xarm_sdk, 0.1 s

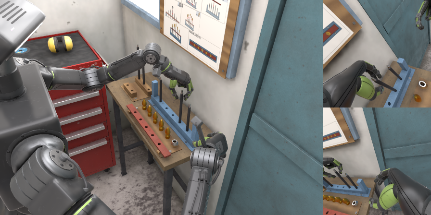R 522 -131 184, 8 77 -64, 99 -10 1, 46, tips 15 16 124, 24 77 125, 6 77 125, -10 40 66, -21 39 59. L 596 124 185, 7 -4 -100, -86 50 -8, 20, tips 16 -29 124, 25 -64 125, 6 -64 125, -9 -40 60, -21 -38 56. Base. Camera 78 -614 818, 39 69 -61, 87 -49 1
right.set_servo_cartesian([522.1, -130.7, 184.4, 179.5, -50.3, 84.6])
right.set_gripper_position(403)
right.move_thumb(15.1, 16.4, 124.5)
right.move_index(23.7, 76.9, 125.5)
right.move_middle(6.0, 76.9, 125.4)
right.move_ring(-9.8, 40.1, 66.5)
right.move_little(-21.1, 39.4, 59.3)
left.set_servo_cartesian([595.6, 124.1, 185.3, -175.3, 0.4, -120.2])
left.set_gripper_position(180)
left.move_thumb(15.6, -28.7, 124.3)
left.move_index(24.8, -63.8, 125.5)
left.move_middle(6.3, -64.4, 125.3)
left.move_ring(-9.5, -39.8, 60.5)
left.move_little(-20.9, -37.8, 55.5)
base.move(0.0, 0.0, 0.0)

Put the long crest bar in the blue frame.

right.set_servo_cartesian([522.1, -130.7, 184.3, 179.5, -50.3, 84.6])
right.set_gripper_position(406)
right.move_thumb(15.1, 16.3, 124.5)
right.move_index(23.9, 76.7, 125.5)
right.move_middle(6.1, 77.1, 125.4)
right.move_ring(-10.3, 40.2, 66.4)
right.move_little(-20.8, 39.4, 59.2)
left.set_servo_cartesian([595.8, 124.2, 186.2, -175.3, 0.4, -120.2])
left.set_gripper_position(214)
left.move_thumb(15.6, -27.1, 124.3)
left.move_index(24.7, -67.5, 125.4)
left.move_middle(6.3, -67.4, 125.3)
left.move_ring(-9.5, -39.9, 62.3)
left.move_little(-20.6, -38.0, 56.9)
base.move(0.0, 0.1, 0.0)
